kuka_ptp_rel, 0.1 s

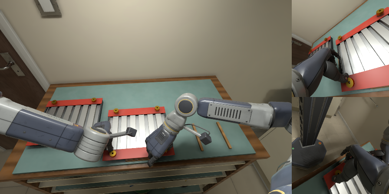R joints 45 81 -103 107 111 -65 -71, 318 -75 912, 1 -1 -100, -57 82 -1, 54, tips 14 -3 123, 15 89 124, 6 43 75, -10 40 66, -21 39 59. L joints 27 103 -124 125 44 -73 125, 399 118 914, 0 1 -100, -98 -19 0, 40, tips 19 -12 123, 15 -89 124, 7 -44 74, -10 -40 66, -21 -39 60. Torso joints 593. Base. Camera 118 -9 1454, 69 -5 -73, -8 -100 0

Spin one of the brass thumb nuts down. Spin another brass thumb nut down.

R: PTP_REL {A1 -1.07, A2 -0.10, A3 0.35, A4 -0.61, A5 -0.04, A6 0.04, A7 0.50}
R: GRIP(43.2)
R: SET_thumb({thumb_x 1.4, thumb_y 2.1, thumb_z 0.1})
L: PTP_REL {A1 -0.57, A2 -0.17, A3 0.41, A4 -0.85, A5 0.59, A6 0.00, A7 -0.46}
L: GRIP(66.9)
